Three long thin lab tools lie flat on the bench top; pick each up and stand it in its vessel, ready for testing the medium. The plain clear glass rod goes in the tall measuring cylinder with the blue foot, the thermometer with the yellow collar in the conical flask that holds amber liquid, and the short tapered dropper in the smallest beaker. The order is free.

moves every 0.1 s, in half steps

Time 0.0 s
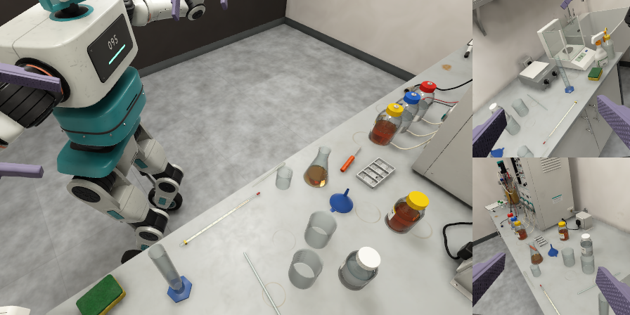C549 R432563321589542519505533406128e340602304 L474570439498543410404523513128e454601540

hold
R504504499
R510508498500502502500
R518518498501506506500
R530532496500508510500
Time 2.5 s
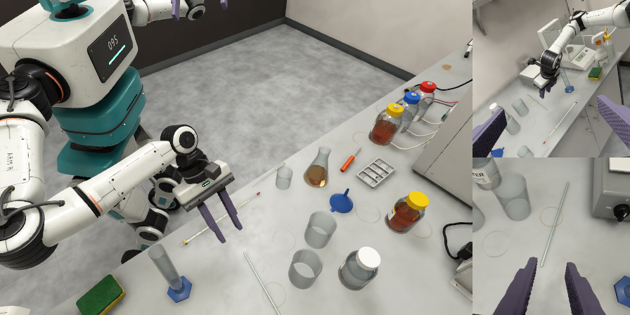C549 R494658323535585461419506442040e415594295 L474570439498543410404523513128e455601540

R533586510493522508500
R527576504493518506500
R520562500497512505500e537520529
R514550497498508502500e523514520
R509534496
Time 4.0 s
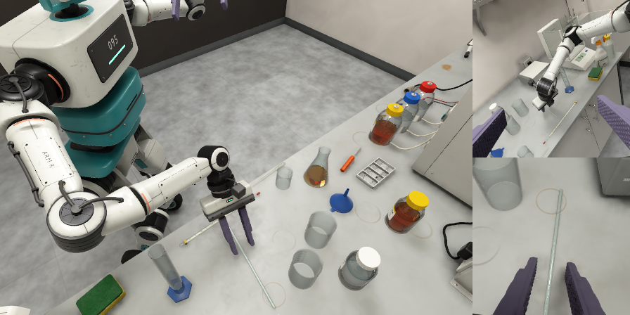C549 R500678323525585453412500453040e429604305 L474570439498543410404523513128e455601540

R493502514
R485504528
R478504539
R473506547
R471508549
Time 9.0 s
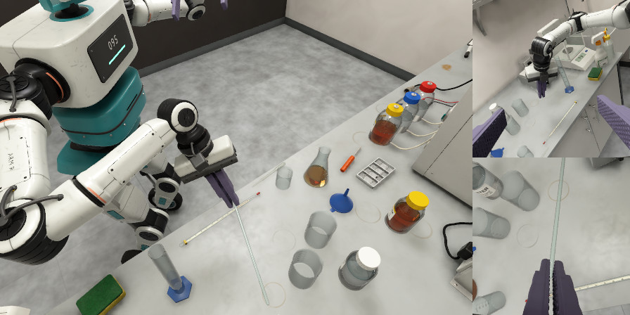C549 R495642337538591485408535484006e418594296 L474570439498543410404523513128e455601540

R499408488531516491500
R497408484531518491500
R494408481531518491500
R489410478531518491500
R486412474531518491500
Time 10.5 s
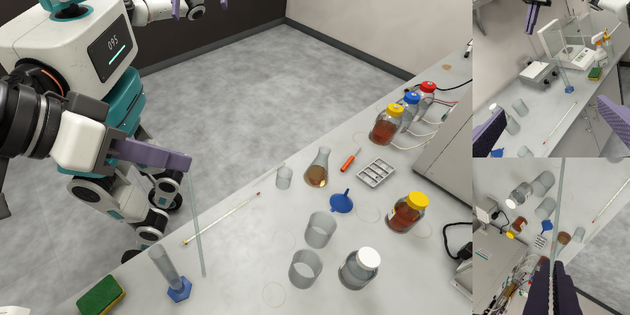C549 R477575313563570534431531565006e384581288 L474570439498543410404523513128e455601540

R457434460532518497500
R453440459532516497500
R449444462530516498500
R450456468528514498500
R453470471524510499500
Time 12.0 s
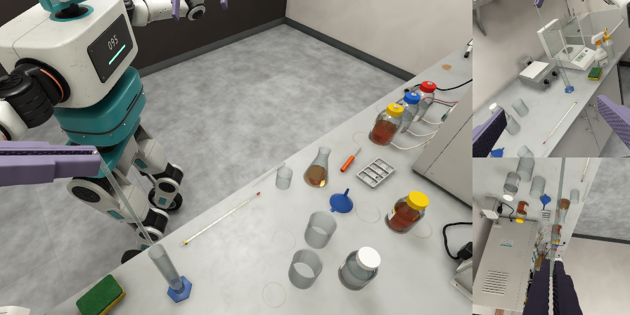C549 R458558300571553547445500583006e368580290 L474570439498543410404523513128e455601540

R500510500e492506500
R500518500
R502524498502500500500
R502528498
R500528500
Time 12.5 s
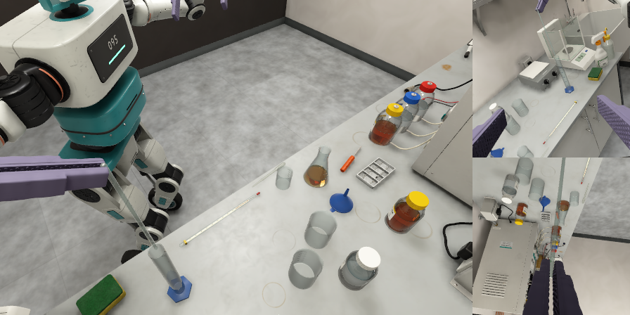C549 R458564300571552547445500583006e363581291 L474570439498543410404523513128e455601540

R498532500
R500538500
R500548500
R500558500
R500566500
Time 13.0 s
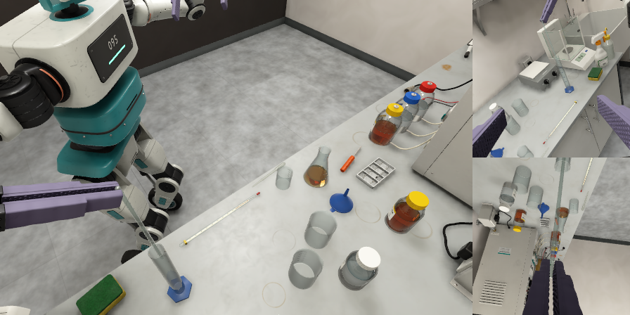C549 R458577300571552547445500583006e353582295 L474570439498543410404523513128e455601540

R500572500e466506515
R500576500e472512512
R500576500
R500574500
R500572500
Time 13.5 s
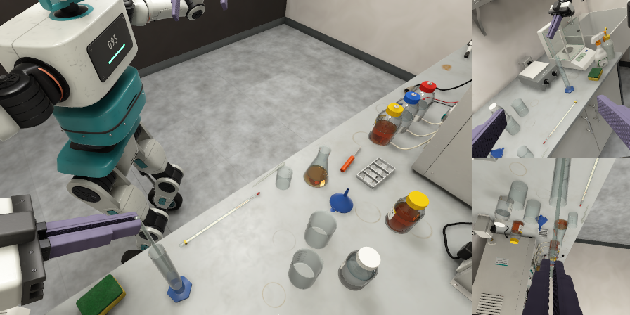C549 R458598300571552547445500583006e345584299 L474570439498543410404523513128e454601540

R500566500
R498562498
R498554498e494506501
R500548500e496508501
R500540500e498506498
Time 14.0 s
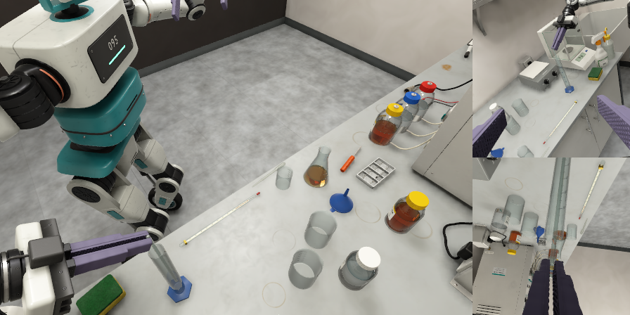C549 R458613300571552547445500583006e343585300 L474570439498543410404523513128e455601540

R500534500e498502498
R500528500e500504500 Le498500500
R500522500
R500514500
R500508500
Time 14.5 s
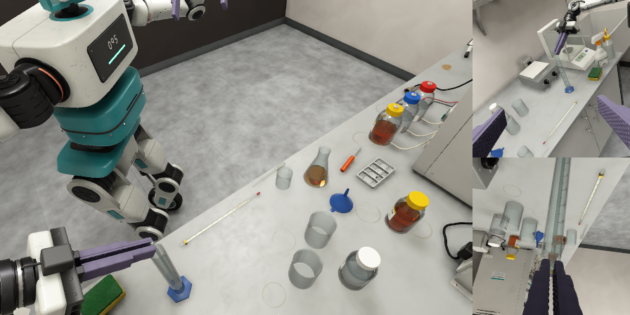C549 R458619300571552547445500583006e342586301 L474570439498543410404523513128e455601540

hold
hold
R500500500
hold
R500500500500500500539
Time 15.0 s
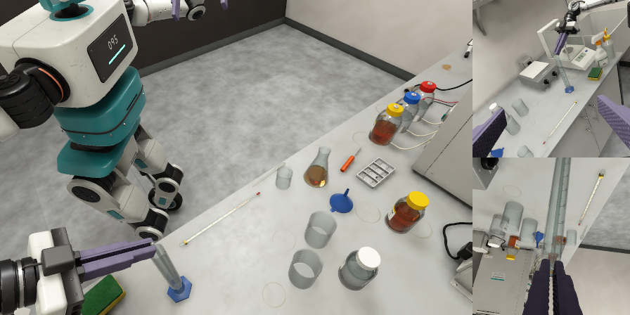C549 R458619300571552547445500583006e342586301 L474570439498543410404523513128e455601540

hold
hold
hold
hold
hold
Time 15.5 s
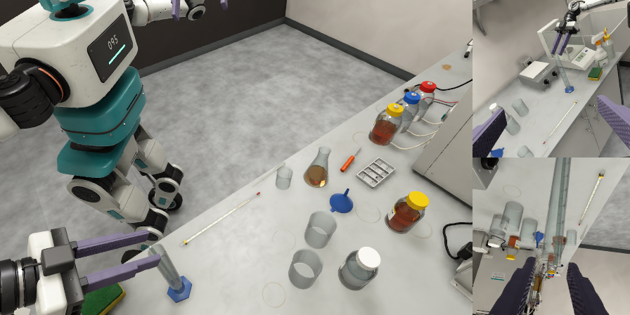C549 R458619300571552547445500583045e342586301 L474570439498543410404523513128e455601540

hold
hold
R498492500
R498482498
R496470499496496499500
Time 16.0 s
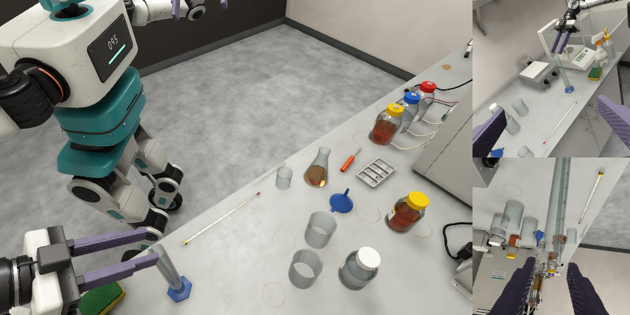C549 R458617300571553547445500583045e342585301 L474570439498543410404523513128e455601540

R496460503493492497500
R500460508491490498500
R505466513489486496500
R511476522484480493500
R516482529481478490500
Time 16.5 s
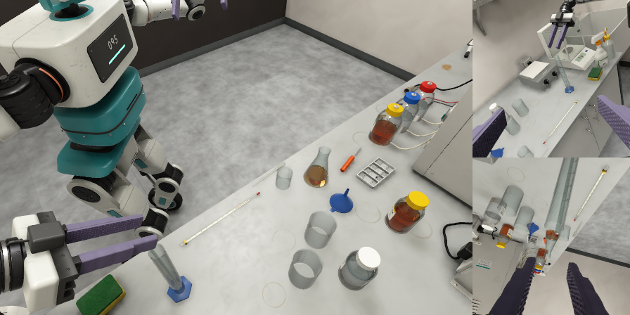C549 R459608304566555550434512574045e345584299 L474570439498543410404523513128e455601540

R519490533480474490500e524508489
R522498536479472488500e531508483
R524504538479472488500
R524506538480474490497
R525508540480472490500
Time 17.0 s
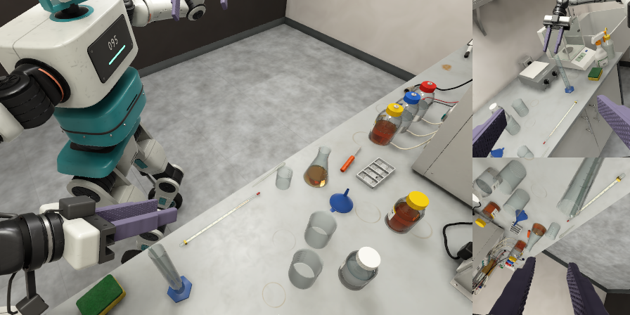C549 R465608314559559555420532550045e354585294 L474570439498543410404523513128e455601540

R527512541479472488500
R527516541479472488500
R527516541481472490496
R529516541481472490500
R531518541481472488500
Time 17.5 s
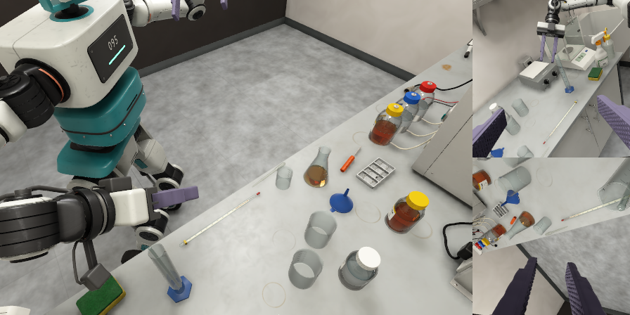C549 R472612324550564558414547523041e365584291 L474570439498543410404523513128e455601540

R531520542481472488500
R530520545481470490500
R530520545481470490500
R532522544481472490497
R534524544481472490500
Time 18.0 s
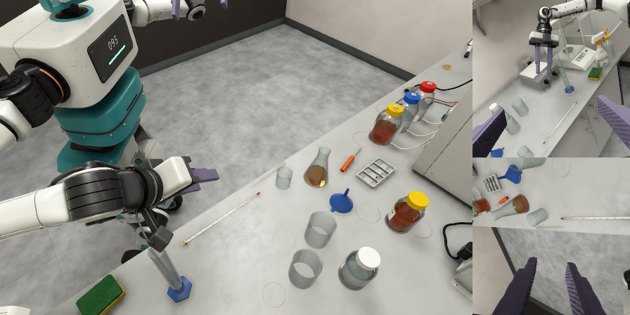C549 R482618338540571559419557486040e380584288 L474570439498543410404523513128e455601540

R534524544481470490500
R534524546481470490500
R534524546481472488500e561494508
R534526546483472487500e564492511
R534526546483470489500
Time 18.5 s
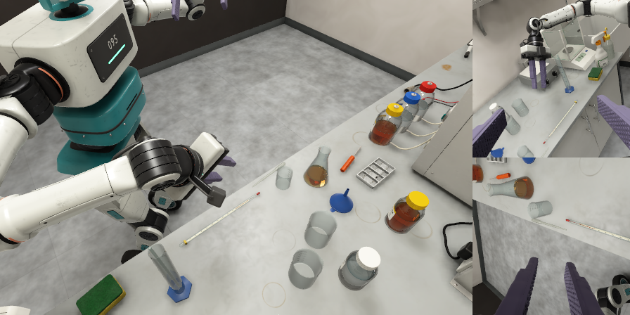C549 R491625350530577556434560454038e398583289 L474570439498543410404523513128e455601540

R536528546481470490497
R536528544481472490500
R536530544481472490500
R536530544481472488500
R536530544481472488500
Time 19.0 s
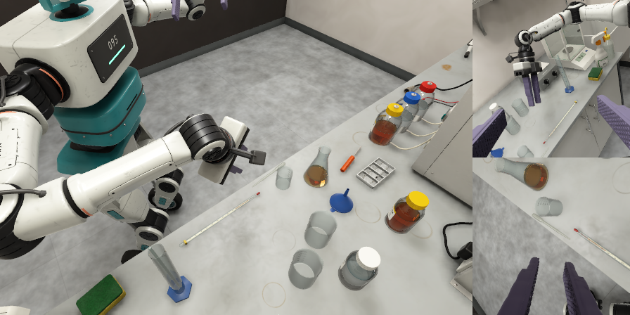C549 R500632361524583550454555430035e417583295 L474570439498543410404523513128e455601540

R533528542483470489500
R533528540483470489500
R535530540481470488500
R535530540481472488500
R533528538483472489500
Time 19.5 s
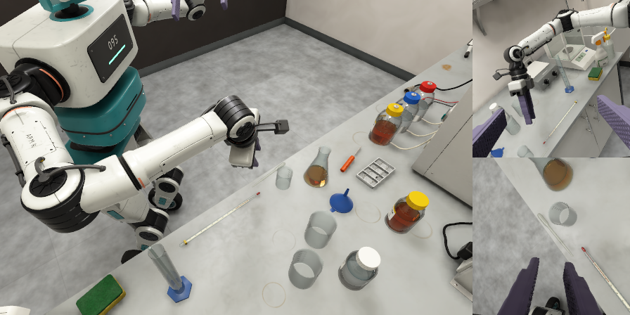C549 R511641374519589540485543411035e433584305 L474570439498543410404523513128e455601540

R532528536483470489500e545496542
R532528536483470489500
R532528536483470489500
R532530536483470489500
R530530535483470489500
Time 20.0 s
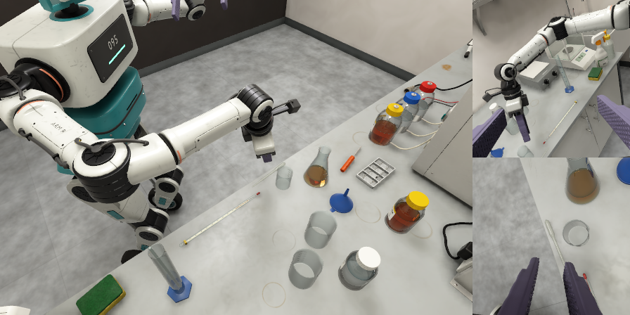C549 R519649384517594531516528406035e446584318 L474570439498543410404523513128e455601540

R530528535483470489500
R529528533482470492500
R529528533482468492500
R529530533484468491500
R529530531486470491500
